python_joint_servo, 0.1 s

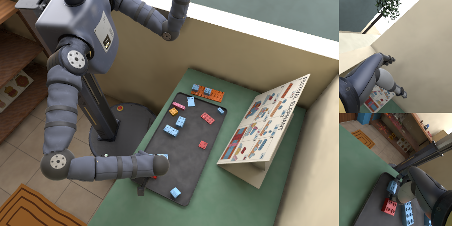R joints 35 77 -62 96 101 -94 -147, 306 -430 813, 3 8 -100, -94 34 0, 24, tips 15 20 124, 15 73 125, 7 43 74, -10 40 66, -21 39 59. L joints 58 -11 -2 109 25 -83 83, 600 9 1360, 30 -95 -1, -95 -30 5, 96, tips 15 12 123, 21 -106 124, 4 -106 125, -13 -107 122, -28 -104 102. Torso joints 707. Camera 520 -726 1785, -12 51 -85, 99 14 -5
right.servo_j([0.620, 1.339, -1.077, 1.675, 1.766, -1.643, -2.572])
right.gripper.move(0.024)
right.move_thumb(0.015, 0.020, 0.124)
right.move_index(0.015, 0.073, 0.125)
right.move_middle(0.007, 0.043, 0.074)
right.move_ring(-0.010, 0.040, 0.066)
right.move_little(-0.021, 0.039, 0.059)
left.servo_j([1.015, -0.197, -0.042, 1.906, 0.432, -1.444, 1.454])
left.gripper.move(0.096)
left.move_thumb(0.015, 0.012, 0.123)
left.move_index(0.021, -0.106, 0.124)
left.move_middle(0.004, -0.106, 0.125)
left.move_ring(-0.013, -0.107, 0.122)
left.move_little(-0.028, -0.104, 0.102)
torso.move(0.707)

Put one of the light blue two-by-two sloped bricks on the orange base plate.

right.servo_j([0.619, 1.341, -1.076, 1.676, 1.766, -1.642, -2.572])
right.gripper.move(0.020)
right.move_thumb(0.015, 0.024, 0.124)
right.move_index(0.015, 0.068, 0.125)
right.move_middle(0.007, 0.044, 0.073)
